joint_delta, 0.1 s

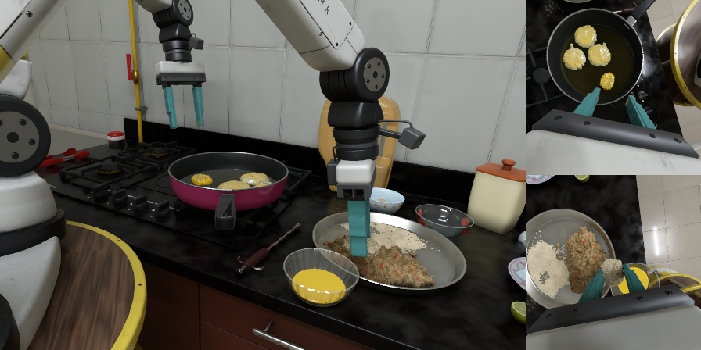R joints -35 37 -27 99 -2 43 56, 630 -51 950, 14 -11 -98, -66 -76 0, 42. L joints 45 6 4 110 7 65 -120, 407 397 1064, 7 -25 -97, -97 -25 0, 58. Camera 306 -454 1229, 32 89 -33, 94 -33 5

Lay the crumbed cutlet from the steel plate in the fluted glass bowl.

R458462485596485456531499 L500500500500500499500501
